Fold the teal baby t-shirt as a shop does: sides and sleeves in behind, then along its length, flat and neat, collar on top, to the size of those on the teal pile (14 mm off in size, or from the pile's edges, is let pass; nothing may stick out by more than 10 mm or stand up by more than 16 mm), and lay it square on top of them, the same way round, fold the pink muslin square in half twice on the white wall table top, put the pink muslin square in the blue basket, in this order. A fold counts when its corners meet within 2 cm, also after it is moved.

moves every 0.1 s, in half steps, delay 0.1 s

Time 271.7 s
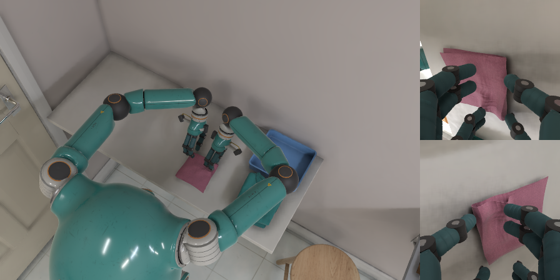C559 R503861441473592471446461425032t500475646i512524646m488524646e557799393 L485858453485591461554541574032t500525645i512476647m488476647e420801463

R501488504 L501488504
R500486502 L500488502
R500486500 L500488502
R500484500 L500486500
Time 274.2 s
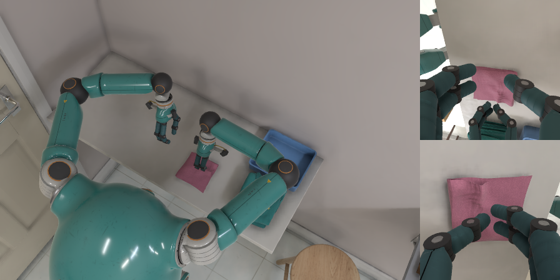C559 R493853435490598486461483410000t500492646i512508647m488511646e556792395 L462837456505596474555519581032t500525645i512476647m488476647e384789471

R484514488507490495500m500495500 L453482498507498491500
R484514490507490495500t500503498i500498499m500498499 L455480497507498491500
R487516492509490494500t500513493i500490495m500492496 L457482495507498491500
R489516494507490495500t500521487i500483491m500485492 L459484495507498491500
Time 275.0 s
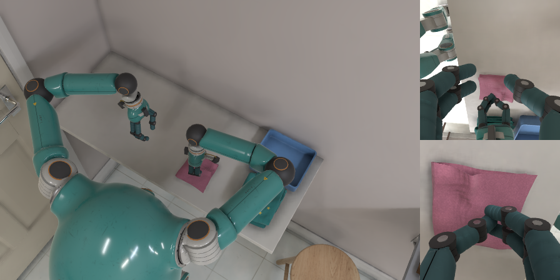C559 R488859432499600495472495404000t500500643i512502645m488503645e554794397 L443829455519597484553503585032t500525645i512476647m488476647e358783465

R498512498t500497501i500501501m500503501 L483492497502500498500
R498512500 L494498499
R500512502i500501500 L500502500500500500500
R502510500
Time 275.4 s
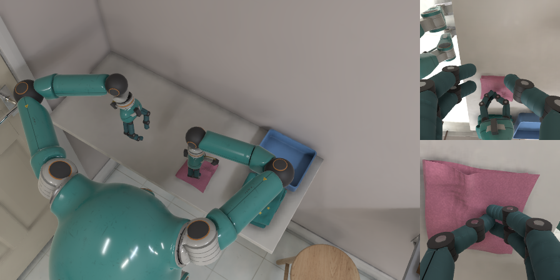C559 R487862431499600495472495404000t500497644i512504646m488506645e553795397 L439827455522597486552500585032t500525645i512476647m488476647e352782462

R502508500 L500500500
R500506500
R500504500
hold
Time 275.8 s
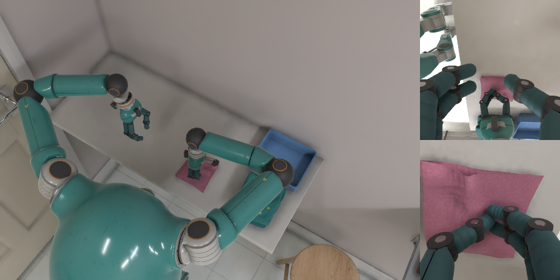C559 R487864431498600495472495404000t500497644i512505646m488506646e553796397 L439828455522597486552500585032t500525645i512476647m488476647e352782462

Rt500499500
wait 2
R500502500m500499500
R500504500
R500506500t500501500i500499500
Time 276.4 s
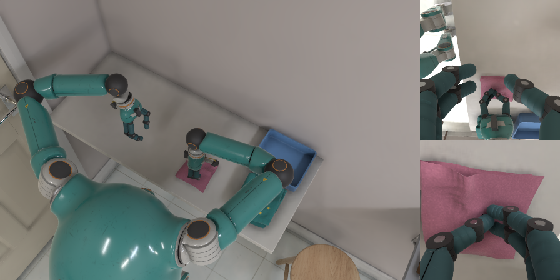C559 R488864431499600495471495404000t500496644i512505646m488506646e553797397 L439828455522597486552500585032t500525645i512476647m488476647e352782462

Rt500512494i500491496m500491496
R500504498500502500500t500523486i500482491m500483491
R497504496500504500500t500528480i500477487m500478487
R497504494500506500500t500526481m500479488
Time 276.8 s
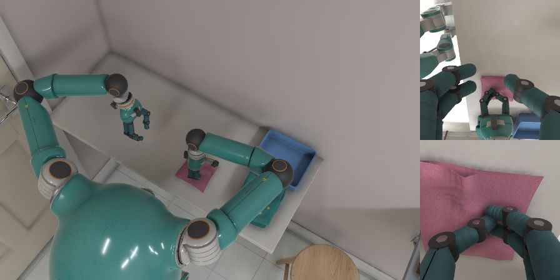C559 R487865431498600495471495405000t500500642i512502645m488503645e553797397 L439828455522597486552500585032t500525645i512476647m488476647e352782462

R495502493500508500500t500524483
R495502493500510500500
R494502491500512500500
R494500489500512500500m500483490
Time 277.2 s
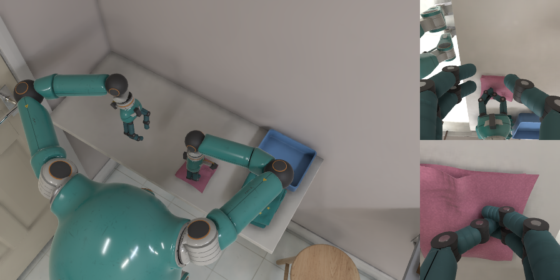C559 R486865430498600495464495407000t500503641i512499643m488501643e553797397 L439828455522597486552500585032t500525645i512476647m488476647e352782462

R494500489500510500500
R497502494500506500500
hold
hold
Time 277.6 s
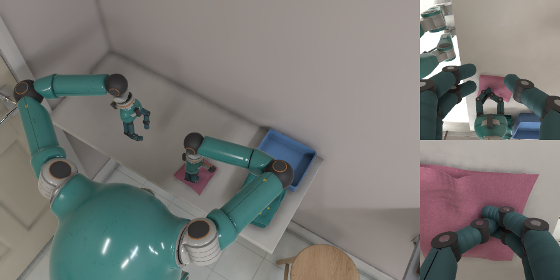C559 R486865428498600496459495409000t500504641i512499643m488501643e553798397 L439828455522597486552500585032t500525645i512476647m488476647e352782462

R497500496498508500500
R495500493498514500500
R492502491500514500500
R495502493500514500500
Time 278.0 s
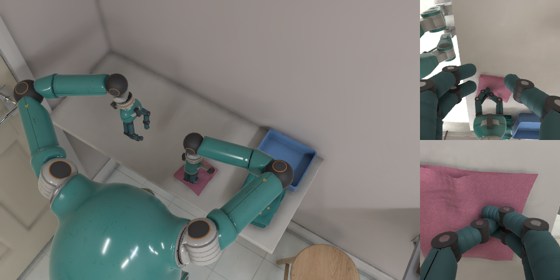C559 R485865427498600495453495412000t500504641i512499643m488501643e553798397 L439828455522597486552500585032t500525645i512476647m488476647e352782462

R494500491500516500500
R494500491500516500500
R495502493500514500500
R495502493500514500500
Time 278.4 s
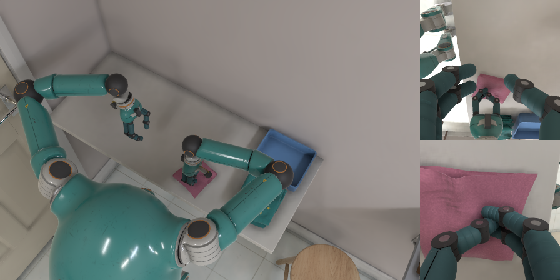C559 R484865425497600496443495418000t500504641i512499643m488501643e553799397 L439828455522597486552500585032t500525645i512476647m488476647e352782462

R492500491500514500500
R492500491500512500500
R495500493500512500500
R495500493500512500500
